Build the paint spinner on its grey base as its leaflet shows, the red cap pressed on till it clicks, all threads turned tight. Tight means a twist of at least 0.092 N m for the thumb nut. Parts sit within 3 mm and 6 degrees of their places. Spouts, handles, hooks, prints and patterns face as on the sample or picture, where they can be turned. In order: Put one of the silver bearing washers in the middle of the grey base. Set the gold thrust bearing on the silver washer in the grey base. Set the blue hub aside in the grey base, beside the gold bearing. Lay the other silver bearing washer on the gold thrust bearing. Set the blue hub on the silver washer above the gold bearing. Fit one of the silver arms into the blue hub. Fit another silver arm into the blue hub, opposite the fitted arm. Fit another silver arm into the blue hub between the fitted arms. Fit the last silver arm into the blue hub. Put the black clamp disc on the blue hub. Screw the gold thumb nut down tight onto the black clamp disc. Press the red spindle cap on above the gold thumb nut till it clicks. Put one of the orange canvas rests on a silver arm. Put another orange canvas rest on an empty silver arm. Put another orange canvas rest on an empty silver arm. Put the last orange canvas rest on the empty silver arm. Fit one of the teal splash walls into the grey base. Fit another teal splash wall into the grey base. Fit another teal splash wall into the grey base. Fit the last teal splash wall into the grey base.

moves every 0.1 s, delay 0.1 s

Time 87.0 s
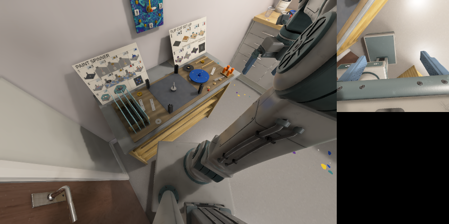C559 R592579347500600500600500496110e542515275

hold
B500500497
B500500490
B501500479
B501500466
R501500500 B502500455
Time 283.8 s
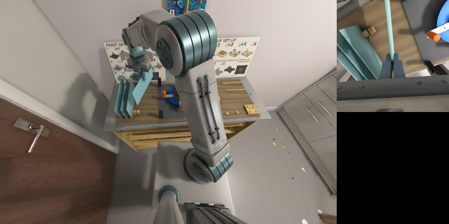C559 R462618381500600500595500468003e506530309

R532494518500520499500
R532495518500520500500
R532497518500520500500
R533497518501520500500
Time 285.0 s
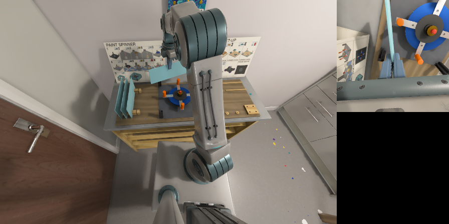C559 R501614402500600500538500408003e514532318

R529505517501519500500
R525506514501516500500
R520505510501512500500
R514504507500508500500
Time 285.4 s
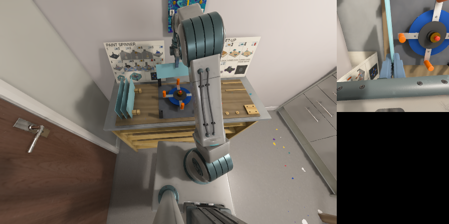C559 R512617409501600501514501401003e516535323

R508503504500505500500
hold
R500499500500501500500
hold
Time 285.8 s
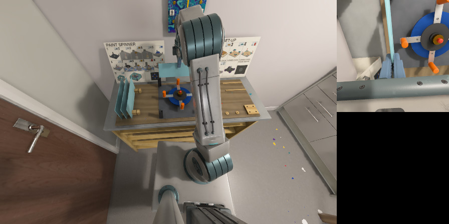C559 R515618410501600501508501400003e516536325

R500499500
hold
R500501500
R500503500
R500505500
R500506500
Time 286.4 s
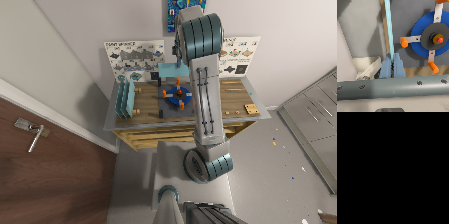C559 R515619410501600501508500400003e516536325

R501506499
R501505499
hold
hold
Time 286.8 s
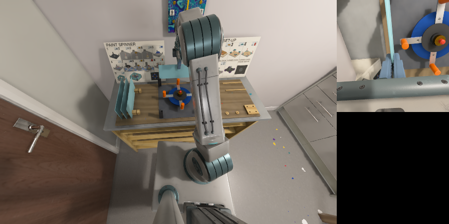C559 R515621410501600500508500400003e516537325

hold
R500512500
R500525500
R500536500
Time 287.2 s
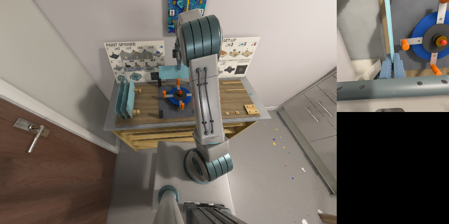C559 R515624410501600501508501400003e516537326

R500536500
R500529499
R500520500
R500509500
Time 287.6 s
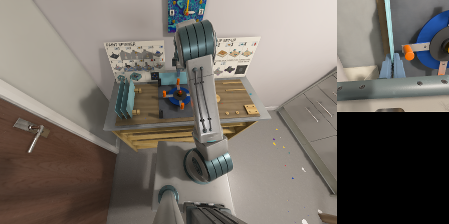C559 R515637410501600500508500400004e515541330

hold
hold
R500501500500500500516
hold
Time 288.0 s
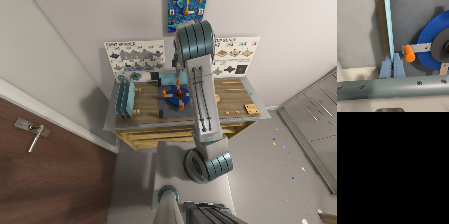C559 R515639410501600500508500400004e515542331

hold
hold
R500498500
R500491500
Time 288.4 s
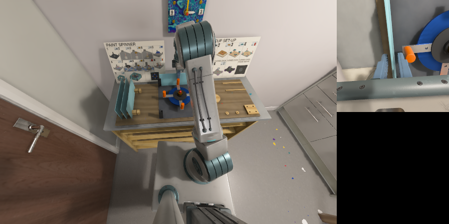C559 R515639410501600500508500400019e515542331

R500482499
R496473496500497500500
R490470492500494500500
R480472485500488500500
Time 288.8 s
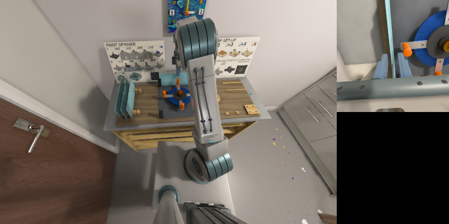C559 R514631409501600501510501401019e515540328

R472478478500484500500
R466486474499480500500
R465492474499480500500
R465497474500480500500
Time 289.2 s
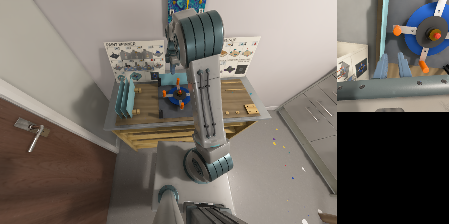C559 R502623401500600500533500405019e514533320

R466498474500480500500
R465499473500479500500
R466499474500480500500
R466500474500480500500
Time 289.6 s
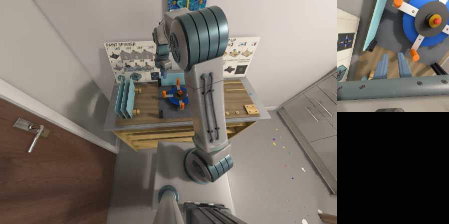C559 R489623390500600501558500418019e512530313

R466499474500480500500
R465501474499480500500
R465500474499480500500
R466500473500480500500
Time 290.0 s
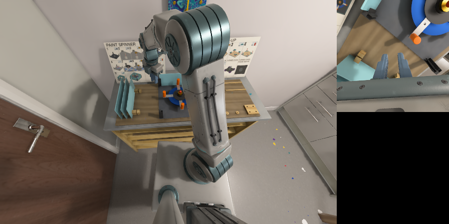C559 R475623380501600500578500437019e510528308

R466500473500480501500
R465500473500480501500
R465500474499480500500
R465500474500480500500
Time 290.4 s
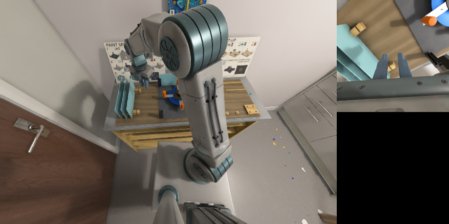C559 R461623369500600501592500461019e508527304

R466500474500480500500
R467500474500480500500
R467500475500481500500
R471501478500483500500
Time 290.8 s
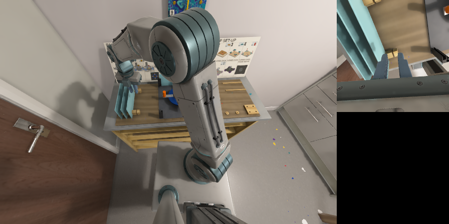C559 R447623359500600500599500488019e504527302

R476502482500486500500
R483502487499490500500
R489501491499493501500
R495501496
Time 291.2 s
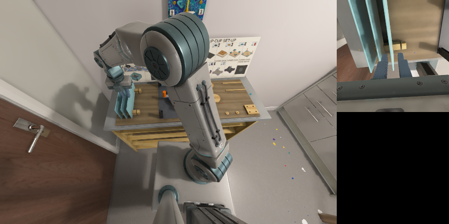C559 R438624352501600500600499506019e500528301

hold
R500500500
hold
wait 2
R500503509
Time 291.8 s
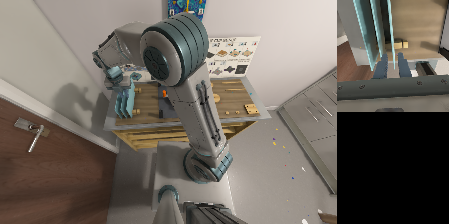C559 R437624351500600500600500508019e500528301

R499508519
R498513530
R497514534
R498515534501500500500
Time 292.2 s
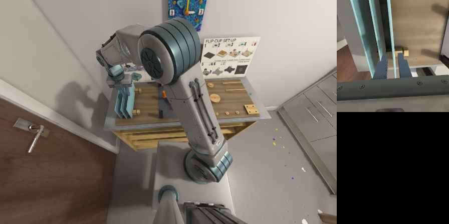C559 R437627360500600500600500508019e498531305

R499517530
R499520518
R500522508
R500521501
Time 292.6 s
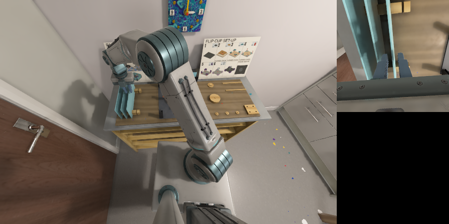C559 R436635369500600500600500508019e494538313

R500517500
R500510500
hold
hold
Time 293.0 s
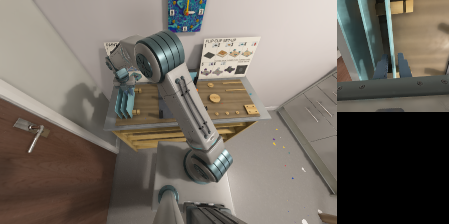C559 R436641370500600500600500508019e492540315

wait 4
R501500499
hold
hold
hold
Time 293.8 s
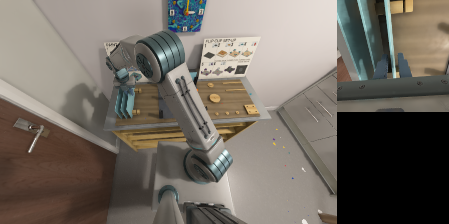C559 R436640370500600501600500508019e492540315

R500500500500500499481
hold
R500500500500500500500
hold
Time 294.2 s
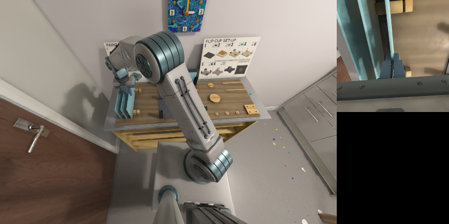C559 R436640369501600501600499508003e492540315

R500495500
R500487500
R500476500
R500468500
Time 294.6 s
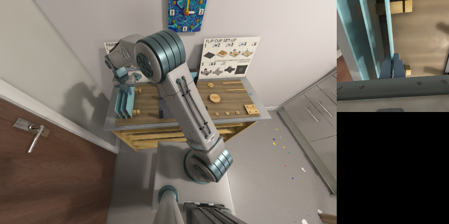C559 R436637369500600500600500508003e493540314

R502464501
R507465501
R518466501
R531466502
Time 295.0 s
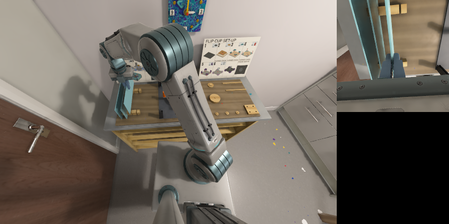C559 R438624370500600501600500508003e496536311

R543468503
R550471503
R552475503
R554478503
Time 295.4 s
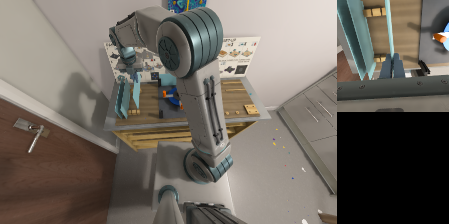C559 R455612371500600501600500508003e507528306

R555481504
R556484504
R556487504
R556490504
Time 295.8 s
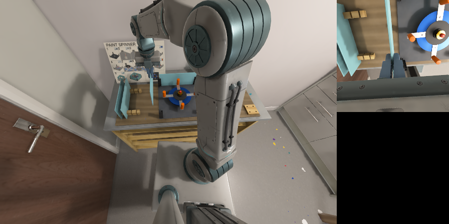C559 R477605372500600500600500508003e518522300

R557493504
R557496504
R558498504
R557498505
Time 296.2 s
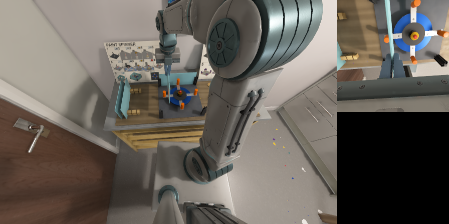C559 R499603374500600500600500508003e526519294

R558499504
R558499504
R558501504
R557502504
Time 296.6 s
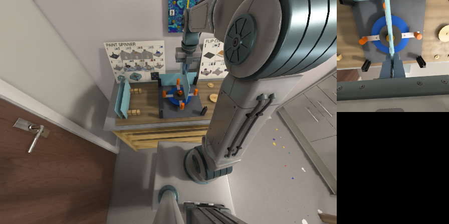C559 R523602376500600500600500508003e532518292

R555509504
R551518503
R542525503
R531528502
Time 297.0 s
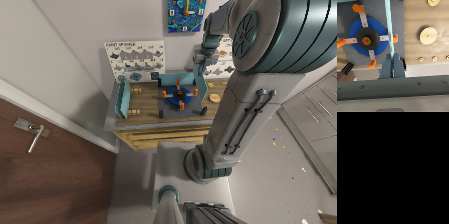C559 R544608377500600500600500508003e535518294

R521524502
R512519501
R506511500
R502505499
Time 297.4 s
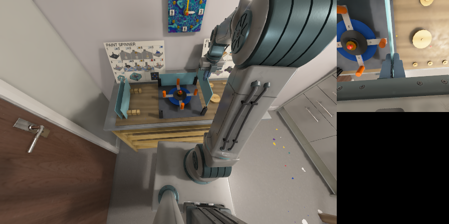C559 R552617378500600500600500508003e537520299

hold
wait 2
R499501501
R499504501e496501503
R499506501
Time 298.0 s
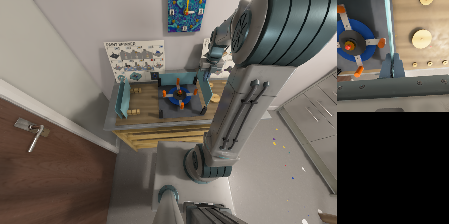C559 R552618378500600500600500508003e537520300

R499506500
R500505500
R501505500
R500503500
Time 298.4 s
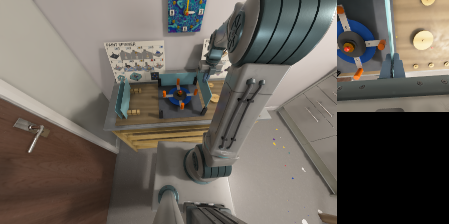C559 R552620378500600500600500508003e536521301

hold
hold
hold
R500512500
R500525500
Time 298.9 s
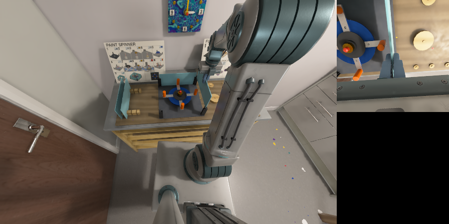C559 R552621378500600500600500508003e536521302

R500536500
R500536500
R500530499
R500520500
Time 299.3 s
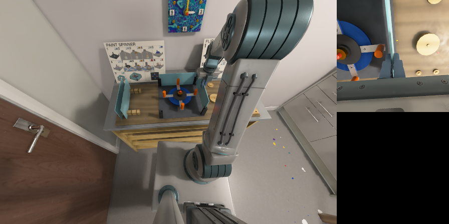C559 R552633378500600500600500508003e536523308

R501509500
hold
hold
R500500500
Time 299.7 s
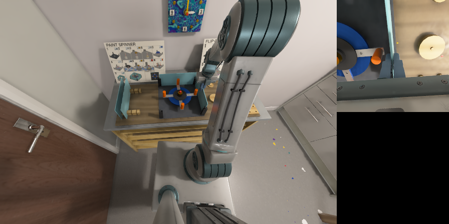C559 R552639378500600500600500508003e537525311

hold
R500501499501500500516
hold
hold
hold
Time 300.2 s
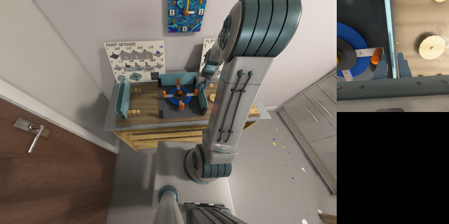C559 R552639378500600501600500508019e536525311

R500495501
R500486501
R499476500
R496470499499500500500
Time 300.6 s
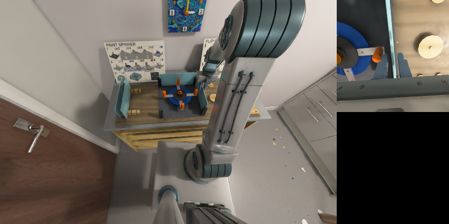C559 R552636378500600501600500508019e536524309

R486469496
R470472494
R455478490
R447486488
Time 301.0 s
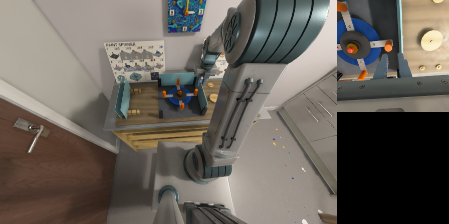C559 R544624376500600500600500508019e535521302

R444493487
R443498488
R443499488
R443500488
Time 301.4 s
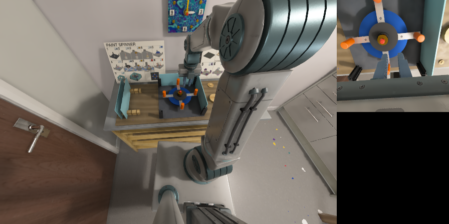C559 R522621372500600500600500508019e531519295

R443500487
R443500487
R443500487
R443500488
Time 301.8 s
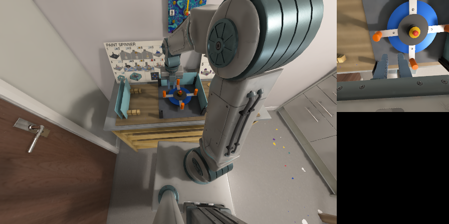C559 R499621366500600500600500508019e526519294

R443500488
R443500488
R443500487
R443500487
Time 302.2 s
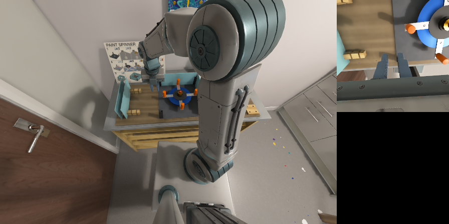C559 R476621361500600500600500508019e519520296

R443500487
R443500488
R443500488e470511506
R444501488
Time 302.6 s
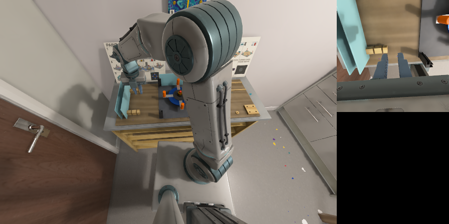C559 R453621356500600500600500508019e510524299

R449502488
R457504490
R468505493
R478506495
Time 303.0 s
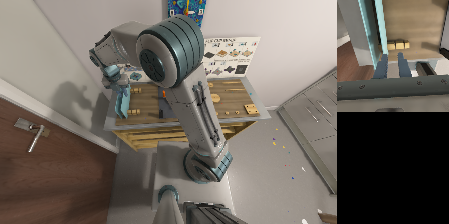C559 R434623352500600500600500508019e498529301

R488504497
R495502499
hold
hold
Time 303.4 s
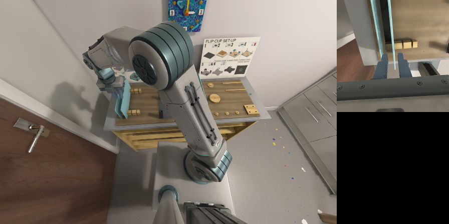C559 R429624351500600500600500508019e494532302

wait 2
R500503509
R500507519
R499512530
R498515534
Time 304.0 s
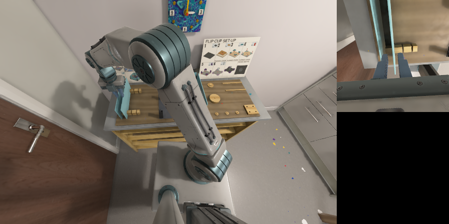C559 R429626356500600500600500508019e493533304

R498516533
R499517529
R499519518
R500522508
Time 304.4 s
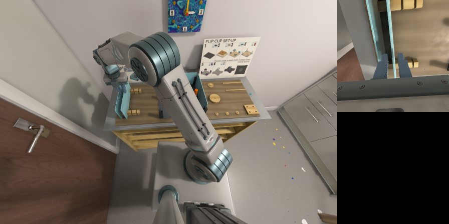C559 R428632368500600500600500508019e489540312

R500521501
R500517500
R500509500
hold
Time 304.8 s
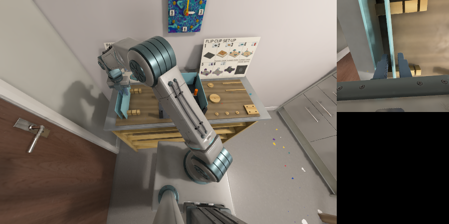C559 R428640369500600500600500508019e487544315

hold
R500500500
hold
hold
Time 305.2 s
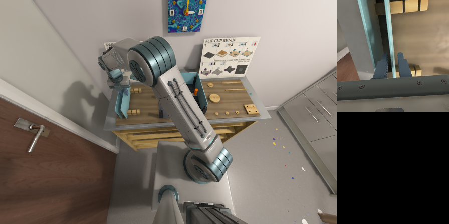C559 R428640369500600501600500508019e487544315

R500500500500500500481
hold
hold
hold
